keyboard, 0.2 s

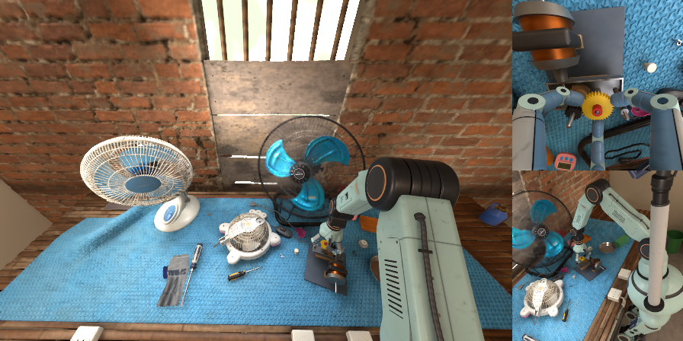R 318 751 421, 0 100 0, -57 0 82, 41, tips 0 -29 133, 24 14 133, -24 14 133. Base. Camera 1569, 0 60 80, 100 0 0

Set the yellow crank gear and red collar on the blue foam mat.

> x16 thumb 0 2 0 index -1 -1 0 middle 1 -1 0
